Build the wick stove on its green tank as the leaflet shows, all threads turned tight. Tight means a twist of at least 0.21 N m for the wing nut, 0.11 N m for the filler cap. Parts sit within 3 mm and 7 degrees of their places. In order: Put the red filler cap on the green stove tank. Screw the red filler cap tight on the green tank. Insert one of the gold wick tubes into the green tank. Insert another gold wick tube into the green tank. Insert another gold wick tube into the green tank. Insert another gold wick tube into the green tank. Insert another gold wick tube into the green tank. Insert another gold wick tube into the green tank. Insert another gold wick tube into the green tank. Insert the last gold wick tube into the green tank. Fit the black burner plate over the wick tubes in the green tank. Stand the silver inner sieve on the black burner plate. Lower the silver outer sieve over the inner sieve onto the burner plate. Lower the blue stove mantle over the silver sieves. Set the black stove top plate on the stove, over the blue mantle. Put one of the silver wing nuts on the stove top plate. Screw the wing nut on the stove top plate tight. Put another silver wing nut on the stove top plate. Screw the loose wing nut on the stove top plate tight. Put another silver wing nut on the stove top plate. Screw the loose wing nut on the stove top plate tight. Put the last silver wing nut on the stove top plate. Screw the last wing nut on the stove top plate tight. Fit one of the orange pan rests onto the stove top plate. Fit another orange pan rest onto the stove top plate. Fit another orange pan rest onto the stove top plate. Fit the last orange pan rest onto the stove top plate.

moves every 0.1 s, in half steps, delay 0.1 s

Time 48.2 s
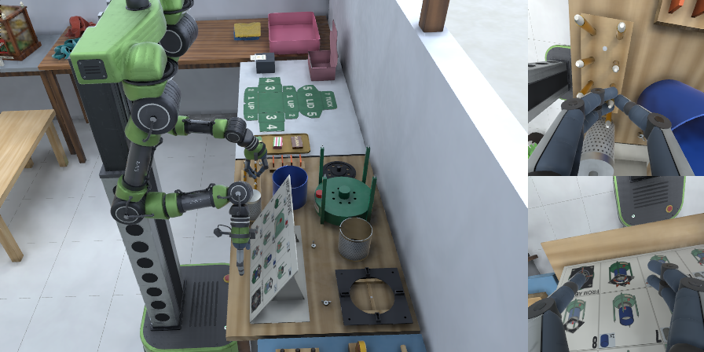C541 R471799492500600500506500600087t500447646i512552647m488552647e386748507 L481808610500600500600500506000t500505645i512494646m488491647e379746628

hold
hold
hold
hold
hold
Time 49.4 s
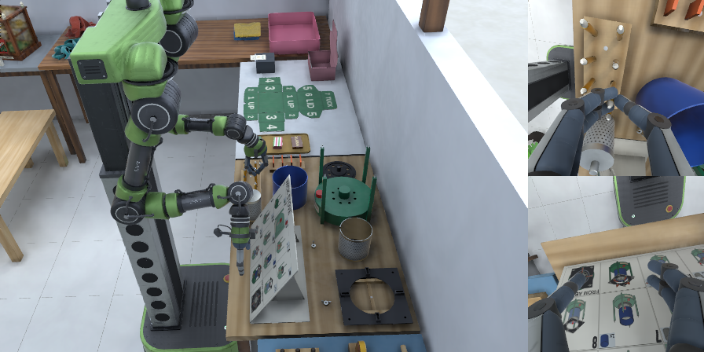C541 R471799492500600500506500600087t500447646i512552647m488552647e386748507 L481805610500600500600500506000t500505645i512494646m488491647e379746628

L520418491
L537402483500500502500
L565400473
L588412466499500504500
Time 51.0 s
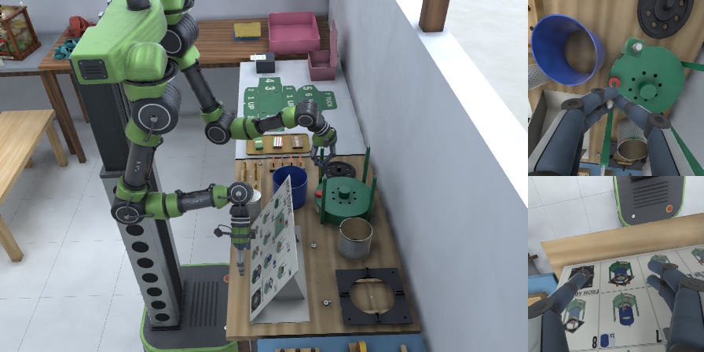C541 R471799492500600500506500600087t500447646i512552647m488552647e386748507 L550780587497600500600503507000t500505645i512494646m488491647e457748608

L627524462
L618536465
L595552469
L568564478500500498500
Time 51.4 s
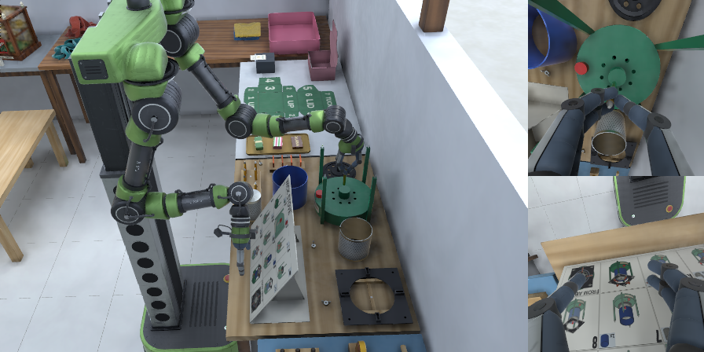C541 R472799492500600500506500600087t500447646i512552647m488552647e386748507 L570784581496600499600504506000t500505645i512494646m488491647e472739604

L536564487
L515554496
L500534500
L498514502
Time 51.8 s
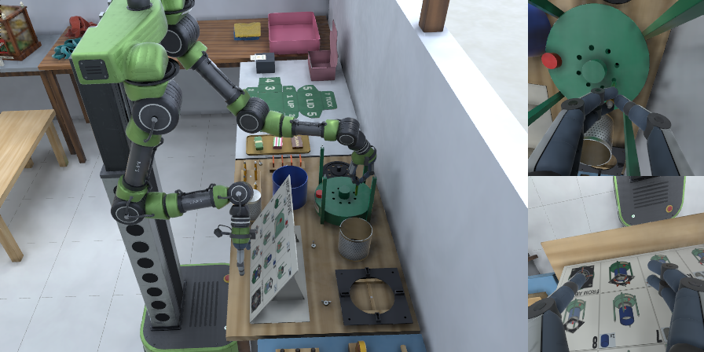C541 R471799492500600500506500600087t500447646i512552647m488552647e386748507 L579795578496600499600504506000t500505645i512494646m488491647e480732601

hold
hold
hold
hold
hold
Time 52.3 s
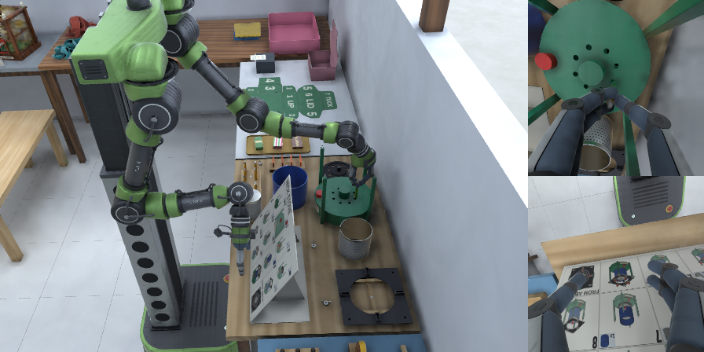C541 R471799492500600500506500600087t500447646i512552647m488552647e386748507 L579796579497600499600503506000t500505645i512494646m488491647e480732601

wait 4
L496498501
hold
hold
L498496502
hold
hold
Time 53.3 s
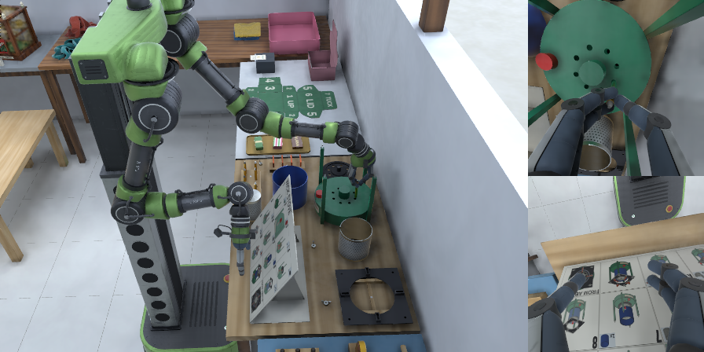C541 R471799492500600500506500600087t500447646i512552647m488552647e386748507 L579796579497600499600503506000t500505645i512494646m488491647e480732602

L498500502500502502500
L495500503
L495504503
L495506503
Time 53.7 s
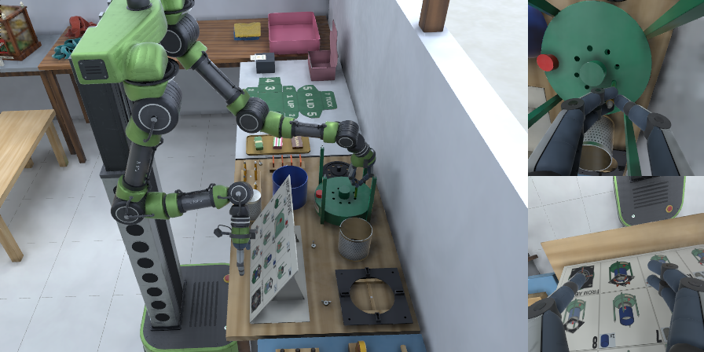C541 R471799492500600500506500600087t500447646i512552647m488552647e386748507 L579796579496600499600504506000t500505645i512494646m488491647e480732602

L498510502
L498512502
L498512500
L498512500
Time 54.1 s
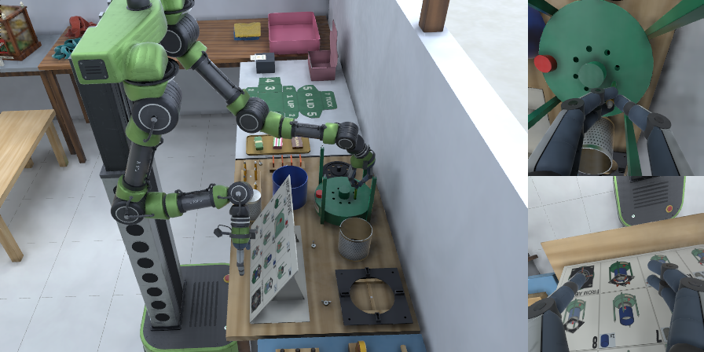C541 R471799492500600500506500600087t500447646i512552647m488552647e386748507 L578799579496600499600504506000t500505645i512494646m488491647e480732602

hold
hold
L498500502
hold
hold
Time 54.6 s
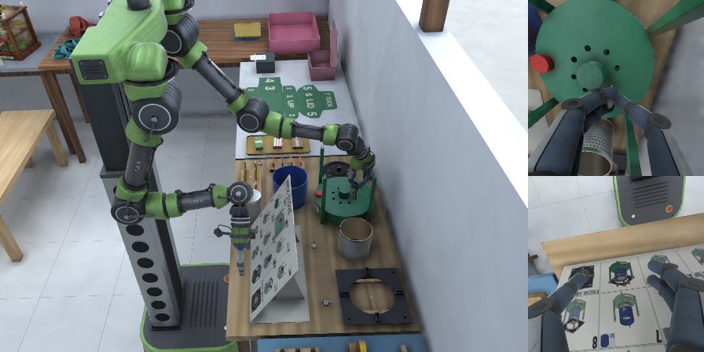C541 R471799492500600500506500600087t500447646i512552647m488552647e386748507 L579800579496600499600504506000t500505645i512494646m488491647e480732602

L498516502
L498534502
L498544502
L498540502
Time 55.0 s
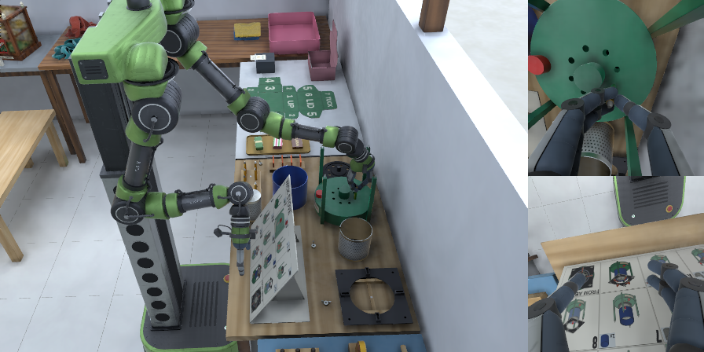C541 R471799492500600500506500600087t500447646i512552647m488552647e386748507 L579804579496600499600504506000t500505645i512494646m488491647e481731601

Lt500501499i500499499m500500499
Lt500507500i500494500m500497500
Lt500511500i500491500m500494500
Li500491501m500494500
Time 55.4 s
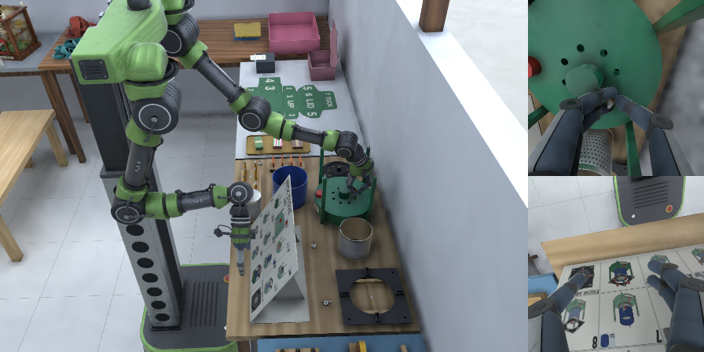C541 R471799492500600500506500600087t500447646i512552647m488552647e386748507 L579808579496600499600504506004t500511645i512490646m488489646e482730601

Li500492501m500494500
L498494500
L498478500i500498500m500499500
L496460499t500501500i500498500
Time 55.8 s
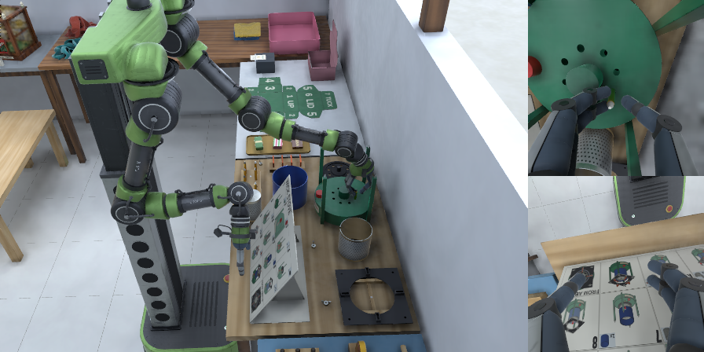C541 R471799492500600500506500600087t500447646i512552647m488552647e386748507 L579807579496600499600504506016t500516645i512483647m488484646e482731601

L486450500500498500500i500501500
L472450500
L441456502500496498500i500501500
L411464503500494498500
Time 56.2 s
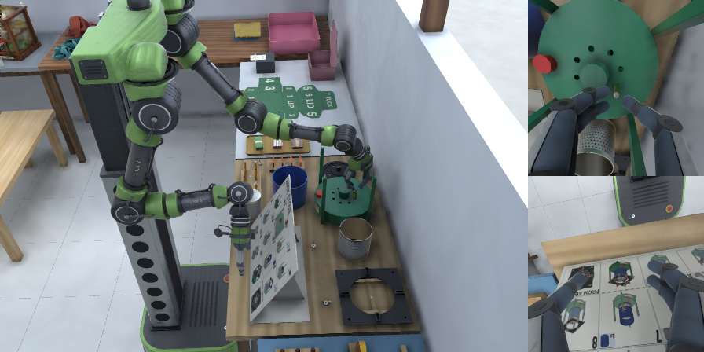C541 R472799492500600500506500600087t500447646i512552647m488552647e386748507 L575798579497600499600503507016t500517645i512484647m488484646e476736602

L384474507500492498500
L373480512502492498500
L368486515502492498500
L368490519502492500500
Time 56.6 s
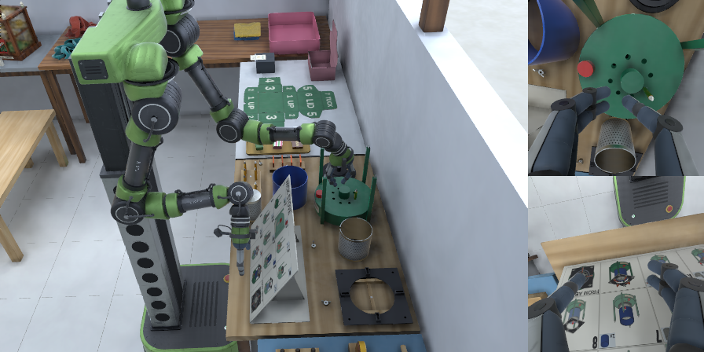C541 R471799492500600500506500600087t500447646i512552647m488552647e386748507 L554794580499600500599501511016t500517645i512484647m488484646e456748606

L369494523500492500500
L369496525500494500500
L370498530500494500500
L370500532500494502500
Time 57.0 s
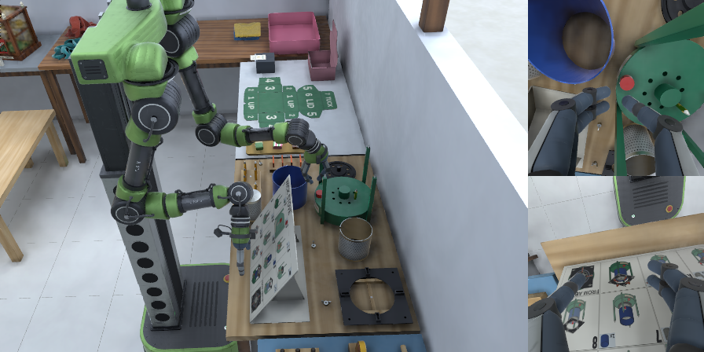C541 R471799492500600500506500600087t500447646i512552647m488552647e386748507 L534793584500600500599500515016t500517645i512484647m488484646e440753611

L370504534500494502500
L371506536500494502500
L373510536500494500500
L373512536500494500500
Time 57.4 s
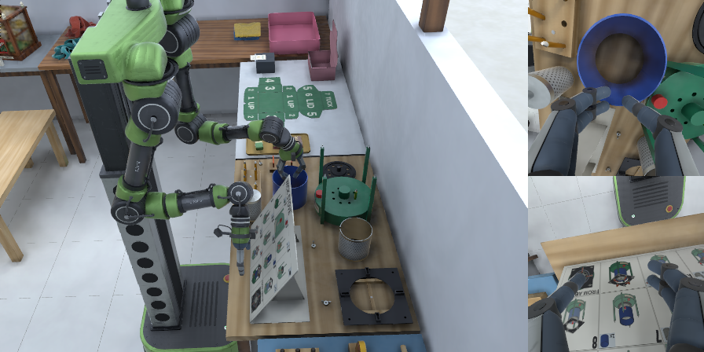C541 R471799492500600500506500600087t500447646i512552647m488552647e386748507 L512794590499600500598501519016t500517645i512484647m488484646e420756619

L373518536500492500500
L378522535500492500500
L390530530500492500500
L409534525500492500500
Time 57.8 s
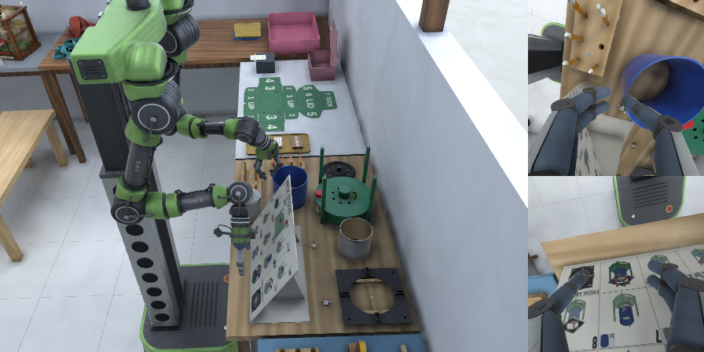C541 R471799492500600500506500600087t500447646i512552647m488552647e386748507 L490797596500600499597500523016t500517645i512484647m488484646e399752629

L437536519
L460532510500496500500
L481522505
hold
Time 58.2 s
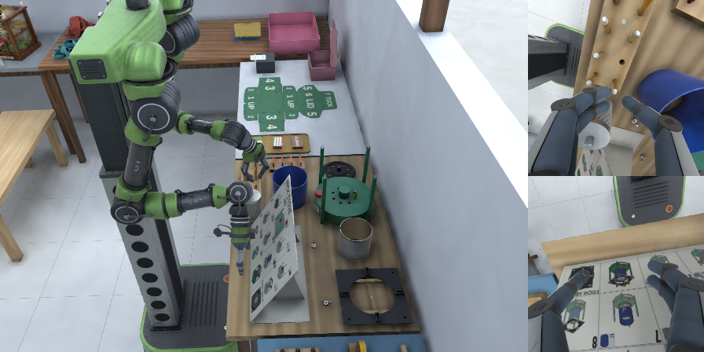C541 R471799492500600500506500600087t500447646i512552647m488552647e386748507 L479803599500600499596500526016t500517645i512484647m488484646e388748637

hold
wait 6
L500500498
hold
hold
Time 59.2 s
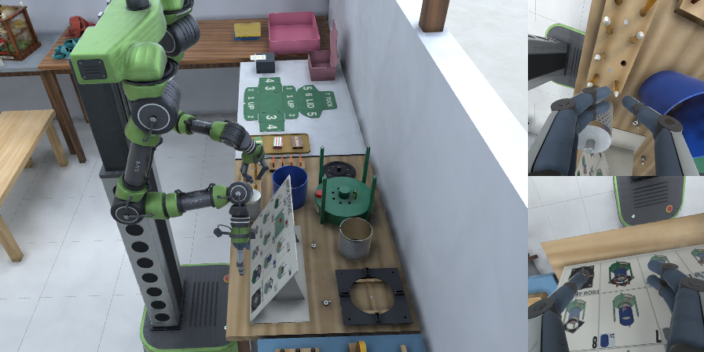C541 R471799492500600500506500600087t500447646i512552647m488552647e386748507 L479804599500600499596500527016t500517645i512484647m488484646e387747638

hold
L506518501502500500500
L512536504t500496500i500504500m500504500
L512546504i500505500m500505500
L506542503t500495500
